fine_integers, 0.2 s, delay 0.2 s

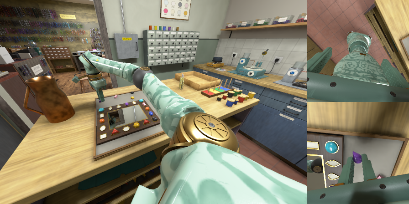R 573 -451 1128, 1 0 -100, 92 -39 1, 18. L 337 90 1392, 0 0 -100, 0 -100 0, 110. Base. Head -68 32. Camera 90 -83 1427, 33 -79 -52, -92 -38 0
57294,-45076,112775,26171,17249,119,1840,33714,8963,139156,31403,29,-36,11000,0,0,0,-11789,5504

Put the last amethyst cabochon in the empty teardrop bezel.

54274,-45566,112797,30272,8155,81,0,33710,8989,139166,31403,32,-19,11000,0,-2,-2,-11771,5501
